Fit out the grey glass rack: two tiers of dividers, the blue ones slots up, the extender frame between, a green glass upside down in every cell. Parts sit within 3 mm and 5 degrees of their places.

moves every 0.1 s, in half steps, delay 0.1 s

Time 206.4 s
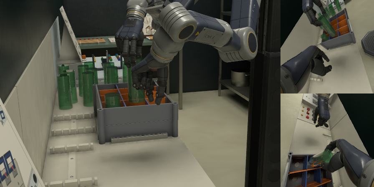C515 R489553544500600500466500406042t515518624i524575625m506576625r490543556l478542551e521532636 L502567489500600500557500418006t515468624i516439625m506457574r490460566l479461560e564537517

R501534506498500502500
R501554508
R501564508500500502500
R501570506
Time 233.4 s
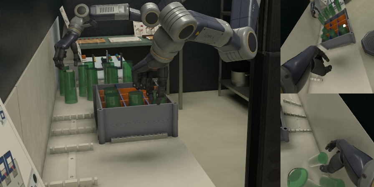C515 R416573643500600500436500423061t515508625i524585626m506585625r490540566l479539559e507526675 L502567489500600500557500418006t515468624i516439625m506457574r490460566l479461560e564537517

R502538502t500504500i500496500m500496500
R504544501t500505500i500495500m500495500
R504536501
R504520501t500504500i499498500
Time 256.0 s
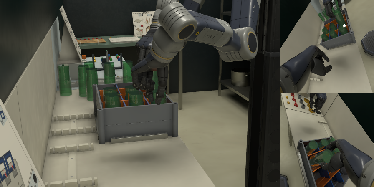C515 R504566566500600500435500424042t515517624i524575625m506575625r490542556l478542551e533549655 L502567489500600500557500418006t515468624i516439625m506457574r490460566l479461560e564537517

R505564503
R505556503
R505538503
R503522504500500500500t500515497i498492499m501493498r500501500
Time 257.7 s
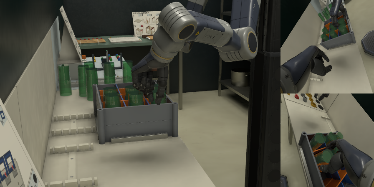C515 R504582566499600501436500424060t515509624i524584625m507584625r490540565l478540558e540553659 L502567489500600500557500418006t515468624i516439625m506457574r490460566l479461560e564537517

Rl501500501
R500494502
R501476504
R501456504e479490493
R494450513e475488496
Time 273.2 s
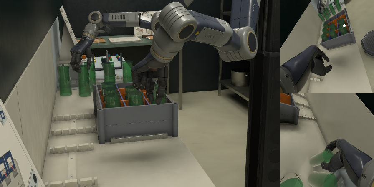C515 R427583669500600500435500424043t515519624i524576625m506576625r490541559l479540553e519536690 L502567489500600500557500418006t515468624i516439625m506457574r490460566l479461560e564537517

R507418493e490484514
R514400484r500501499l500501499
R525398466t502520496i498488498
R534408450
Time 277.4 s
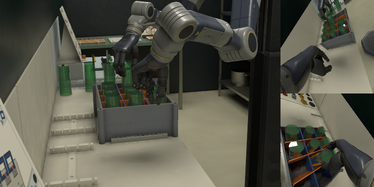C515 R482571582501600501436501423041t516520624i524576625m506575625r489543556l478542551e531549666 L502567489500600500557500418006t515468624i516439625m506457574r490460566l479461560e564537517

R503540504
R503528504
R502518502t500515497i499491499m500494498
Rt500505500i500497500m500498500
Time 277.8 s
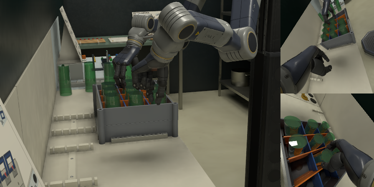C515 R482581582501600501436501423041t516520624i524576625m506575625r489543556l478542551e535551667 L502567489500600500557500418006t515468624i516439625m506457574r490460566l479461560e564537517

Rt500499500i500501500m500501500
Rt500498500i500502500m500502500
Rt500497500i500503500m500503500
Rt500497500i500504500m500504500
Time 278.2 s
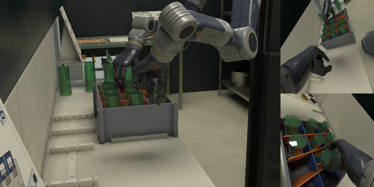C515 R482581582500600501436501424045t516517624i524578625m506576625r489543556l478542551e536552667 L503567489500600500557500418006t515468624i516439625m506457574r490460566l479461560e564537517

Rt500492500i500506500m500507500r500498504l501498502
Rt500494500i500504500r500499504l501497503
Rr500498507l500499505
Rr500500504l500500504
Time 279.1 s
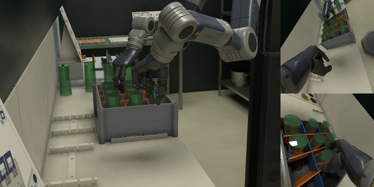C515 R482582582501600501436501424059t515510624i524584625m506584625r490541565l479539558e536552667 L502567489500600500557500418006t515468624i516439625m506457574r490460566l479461560e564537517

R500496502r500499501l500500501
R500478502
R501458504
R500450514
R496452527t500499500i500501500m500501501
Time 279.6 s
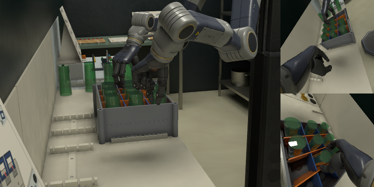C515 R482577582501600501436501424059t515510625i524584625m506584625r490540566l478539559e534551667 L502567489500600500557500418006t515468624i516439625m506457574r490460566l479461560e564537517

R488468553
R480486576m500501500
R477498593
R476498601
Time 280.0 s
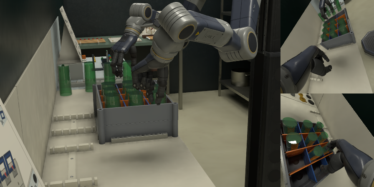C515 R479570592500600501435501424061t515509625i524585625m506585626r490540566l478539559e536552671 L502567489500600500557500418006t515468624i516439625m506457574r490460566l479461560e564537517

R475498605
R474500604
R474500604
R474500604500500500500e512502526
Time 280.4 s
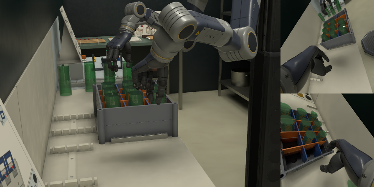C515 R474570614500600500436500424061t515509625i524585625m506585625r490540566l478539559e543554677 L503567489500600500557500418006t515468624i516439625m506457574r490460566l479461560e564537517

R474500604e507498527
R473498604
R473498604
R474500604
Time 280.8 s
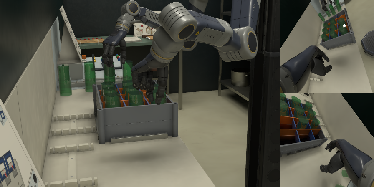C515 R468570637500600500436500423061t515509625i524585625m506585625r490540566l478539559e546555682 L502567489500600500557500418006t515468624i516439625m506457574r490460566l479461560e564537517

R474500604
R474498604
R475498605
R474500602
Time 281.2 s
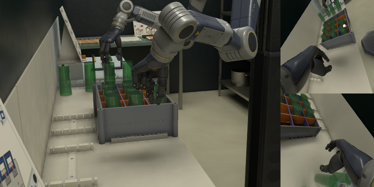C515 R462570659500600500436500423061t515509625i524585625m506585625r490540566l478539559e544553687 L502567489500600500557500418006t515468624i516439625m506457574r490460566l479461560e564537517

R478500589
R484502574
R489510546
R496518525
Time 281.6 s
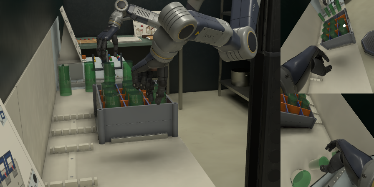C515 R457571678500600500436500423061t515509625i524585625m506585625r490540566l478539559e540550693 L502567489500600500557500418006t515468624i516439625m506457574r490460566l479461560e564537517

R499514508
hold
hold
hold
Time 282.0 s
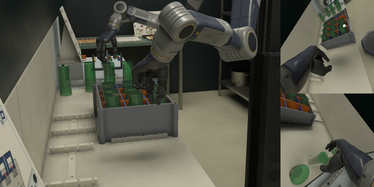C515 R456573681501600500436500424061t515509625i524585625m506585625r490540566l478539559e540549694 L502567489500600500557500418006t515468624i516439625m506457574r490460566l479461560e564537517

hold
hold
hold
R502500500
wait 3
R502518502
R502538502t500504500i500495500m500496500
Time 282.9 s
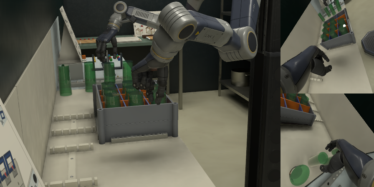C515 R456574681500600500436501424061t515509625i524585625m506585625r490540566l478539559e541549694 L502567489500600500557500418006t515468624i516439625m506457574r490460566l479461560e564537517

R504544499498500500500t500505500m500495500
R502538500t499500500i500499500m500499500
R502522502t500505500i499497500m500498500
R502506502t500502500i500499500
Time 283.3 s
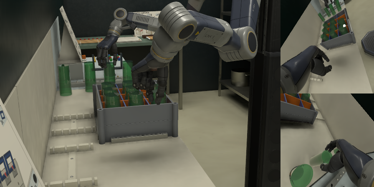C515 R456582681500600499436500424054t515512625i524581625m506582625r490540566l478539559e543551692 L502567489500600500557500418006t515468624i516439625m506457574r490460566l479461560e564537517

Rt500507500i499496500m500496500r500500499
Rt500502500i500497500r501500500
Rt500504500i500495500m500495500
Rt500504500i500501500m500495500r500500501
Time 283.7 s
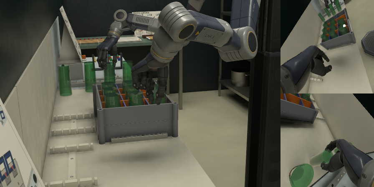C515 R456583681500600500436500424046t515517625i524578625m506578625r490540566l478539559e543551692 L502567489500600500557500418006t515468624i516439625m506457574r490460566l479461560e564537517

Rt500499500i500501500m500495500
Rt500503500i500497500m500499500
Rt500511498i500493499m500495498r500500498l501500498
Rt501520496i499490499m500492498r500500497
Rt501521495i499490498m500491497r500500497l501500497
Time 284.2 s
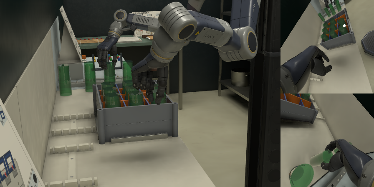C515 R456583681500600500436500424043t515518625i524576625m506575625r490540565l479539558e543551692 L502567489500600500557500418006t515468624i516439625m506457574r490460566l479461560e564537517

Rt501521495i499489498m500489497r500500497
Rr500500497l500500498
Rr500500497l500500498
Rr500500497l500501498
hold
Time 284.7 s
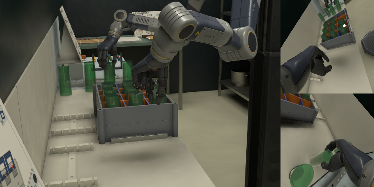C515 R456583681500600500436500424041t515519624i524576625m506575625r490540561l479540555e543551692 L502567489500600500557500418006t515468624i516439625m506457574r490460566l479461560e564537517

R502494500r500501497l500501498
R502476500
R502452500e490492514
R505426495r499501499l500501498e485488519
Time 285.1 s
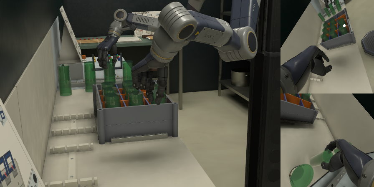C515 R456581681500600500435500424041t515519624i524576625m506575625r490541558l478541553e543551692 L502567489500600500557500418006t515468624i516439625m506457574r490460566l479461560e564537517

R510406486
R517404469
R525410453500500500500r500502499
R532426438
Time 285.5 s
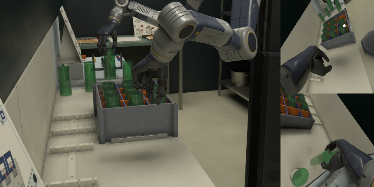C515 R458563677500600500435500424041t515519624i524576625m506575625r490541557l478542551e539548695 L502567489500600500557500418006t515468624i516439625m506457574r490460566l479461560e564537517

R538442425
R543462416
R544478412
R546490407
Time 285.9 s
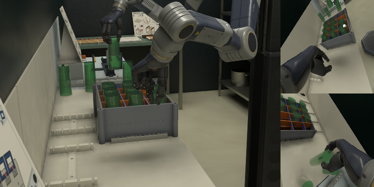C515 R465551661500600500435500424041t515519624i524576625m506575625r490543556l478542551e537549692 L502567489500600500557500418006t515468624i516439625m506457574r490460566l479461560e564537517

R548496407t502520496i498489498
R548498407
R548498407
R548498409e501504480
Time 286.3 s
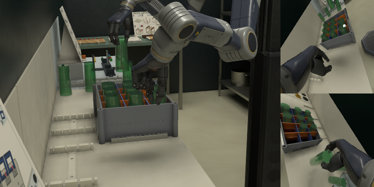C515 R475550641500600500435500424041t516519624i524576625m506575625r490543556l478542551e539552685 L502567489500600500557500418006t515468624i516439625m506457574r490460566l479461560e564537517

R546498409
R546498409
R548498407
R548498407
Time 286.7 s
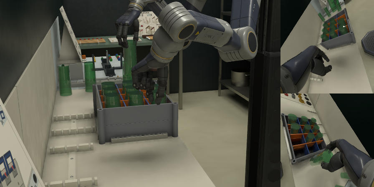C515 R484550620500600500435500424041t516519624i524576625m506575625r490543556l478542551e539552680 L502567489500600500557500418006t515468624i516439625m506457574r490460566l479461560e564537517

R546496409
R546498409
R546498411
R542498422
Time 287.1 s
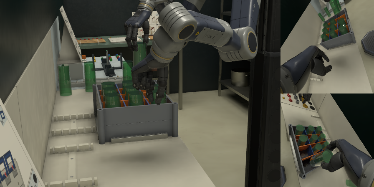C515 R494550599500600500435500424041t516519624i524576625m506575625r490543556l478542551e534551672 L502567489500600500557500418006t515468624i516439625m506457574r490460566l479461560e564537517

R534500438
R522510462
R512518484
R506512497e503502506
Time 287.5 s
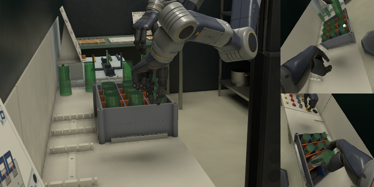C515 R501551585500600500435500424041t516519624i524576625m506575625r490543556l478542551e530548665 L502567488500600500557500418006t515468624i516439625m506457574r490460566l479461560e564537517

hold
hold
hold
R500516502498500500500
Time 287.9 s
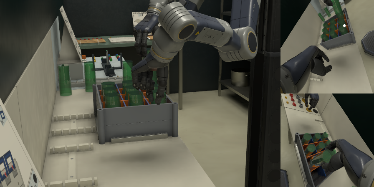C515 R501553584500600500435500424041t516519624i524576625m506575625r490543556l478542551e531549665 L502567489500600500557500418006t515468624i516439625m506457574r490460566l479461560e564537517

R501536504498500498500
R499556504
R497566505
R500570502
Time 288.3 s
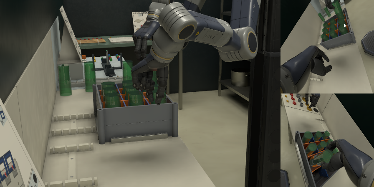C515 R501560584501600499435500424041t516519624i524576625m506575625r490543556l478542551e536552668 L502567489500600500557500418006t515468624i516439625m506457574r490460566l479461560e564537517

R503570504
R505564503
R505556503
R505538503
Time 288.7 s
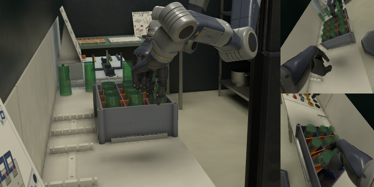C515 R501575585501600499435500424041t516519624i524576625m506575625r490543556l478542551e546556671 L502567489500600500557500418006t515468624i516439625m506457574r490460566l479461560e564537517

R505522503t500515497i499492499m500492498
R502510502t500505500i500497500m500497500
Rt500499500i500501500m500501500
Rt500498500i500502500m500502500
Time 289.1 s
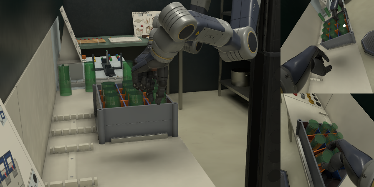C515 R501581584501600499435500424042t516518625i524576625m506575625r490543556l478542551e550557671 L503567489500600500557500418006t515468624i516439625m506457574r490460566l479461560e564537517

Rt500498500i500504500m500504500
Rt500497500i500504500m500504500
Rt499492500i500506500m500507500r500498504l500498504
Rt499494500r500499503l500499503
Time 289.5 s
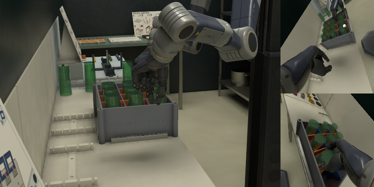C515 R501582584501600499435500424049t516515625i524580625m506579625r490543556l478542551e550557671 L502567489500600500557500418006t515468624i516439625m506457574r490460566l479461560e564537517

Rr500498506l501498505
Rr500500504l501499503
Rr500500504
Rr500500502l500500502
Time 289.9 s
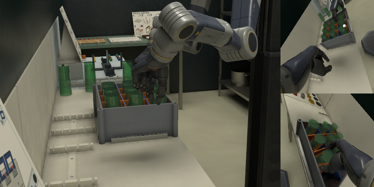C515 R501582584501600499435500424060t515509625i524584625m506584625r490541562l479539556e550557671 L503567489500600500557500418006t515468624i516439625m506457574r490460566l479461560e564537517

Rr500500502
Rr500500502l500500502
hold
R501494504r500499501l501500502
R501476504r500499501
R501458504
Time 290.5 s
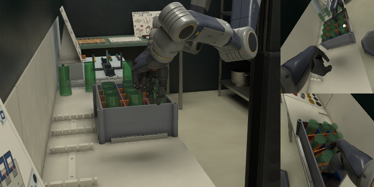C515 R501581585501600499435500424060t515509625i524584625m506584625r490541566l479539559e550557671 L503567489500600500557500418006t515468624i516439625m506457574r490460566l479461560e564537517

R500450514500498500500
R497452529500494500500t500499500i499501500m500501500
R489470557500486500500e506502521
R483488582500480500500
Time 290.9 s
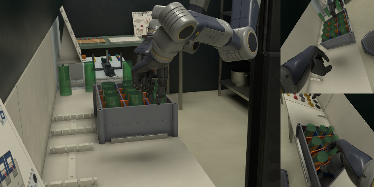C515 R501572587501600499437499422060t515509625i524584625m506585625r490540566l479539560e547556671 L502567489500600500557500418006t515468624i516439625m506457574r490460566l479461560e564537517

R480496599500478500500
R476498603500476500500
R477500607500474500500
R477500607502474500500
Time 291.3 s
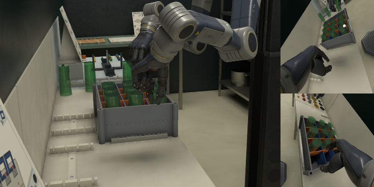C515 R496570607501600498450499413062t515508625i523585625m506585625r490540566l479539560e556558676 L503567489500600500557500418006t515468624i516439625m506457574r490460566l479461560e564537517

R477500607502474500500
R475500607502472500500
R475500609502472500500
R475500609502474500500
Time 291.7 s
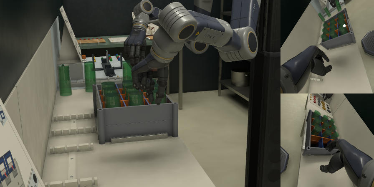C515 R491570630501600499468499405062t515508625i523585625m506585625r490540566l479539560e558558679 L503567489500600500557500418006t515468624i516439625m506457574r490460566l479461560e564537517

R477500607500474500500
R477500607500474500500
R477498607502474500500e462478551
R477498607502476500500e460472555
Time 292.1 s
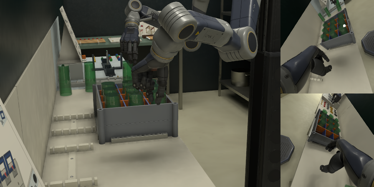C515 R486570653500600499488499401062t515508625i523585625m506585625r490540566l479539560e551555686 L502567489500600500557500418006t515468624i516439625m506457574r490460566l479461560e564537517

R475500607500476500500e464466563
R476500603500474502500e468456576
R481500592502476502500e475450579
R484502578502482500500e481452568
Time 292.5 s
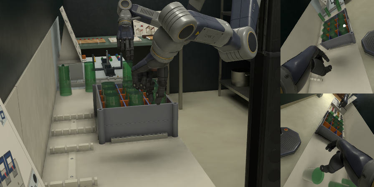C515 R480570676500600499507499400062t515508625i523585625m506585625r490540566l479539560e544548700 L502567489500600500557500418006t515468624i516439625m506457574r490460566l479461560e564537517

R490510550500490500500e490466548
R496518525500494500500e499480531
R500514510e500490514
hold
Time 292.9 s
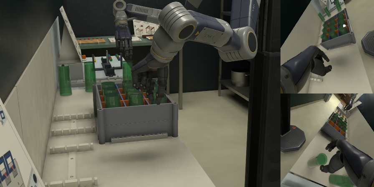C515 R478573688500600499517499401062t515508625i523585625m506585625r490540566l479539560e542541711 L502567489500600500557500418006t515468624i516439625m506457574r490460566l479461560e564537517

R502500500
hold
R502502500
R502520500
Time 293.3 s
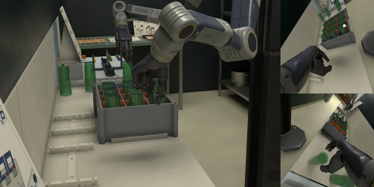C515 R478573688500600500517500401062t515508625i523585625m506585625r490540566l479539560e542540712 L502567489500600500557500418006t515468624i516439625m506457574r490460566l479461560e564537517

R502538500t500503500i500496500m500496500
R504542499t500504500i500495500m500495500
R502536500t500504500
R502522500t500501500i500499500m500499500
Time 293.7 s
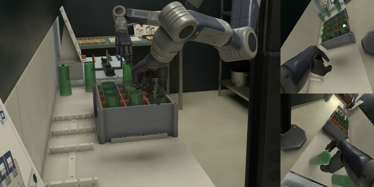C515 R478580688500600500517500401056t515510625i523582625m506582625r490540566l479539560e543542710 L502567489500600500557500418006t515468624i516439625m506457574r490460566l479461560e564537517

Rt500508499i500496499m500496499r500500499l500500499
Rt500502500i500499500m500499500
Rt500508499i500495500m500495499r500500498l500500498
Rt500499500m500496500r500500501l500500501
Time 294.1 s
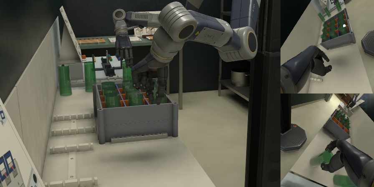C515 R478583688500600500517500401048t515516624i523578625m506579625r490540566l479539559e544543710 L502567489500600500557500418006t515468624i516439625m506457574r490460566l479461560e564537517

Ri500496500m500499500r500500501l500500501
Ri500496500m500501500
Ri500496500
Rt500506500i500499500m500498500
Rt501515498i500496499m500493499r500500497l500500498
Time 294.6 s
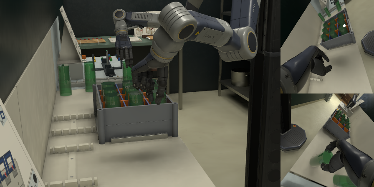C515 R478583688500600500517500401047t515514624i523574625m506578625r490540566l479539560e544543709 L502567489500600500557500418006t515468624i516439625m506457574r490460566l479461560e564537517

Rt501521496i499492498m500490498l501500497
Ri499490498r500500497
Rt501520496i499488498m500490498r500500497l501501497
Rr500500497
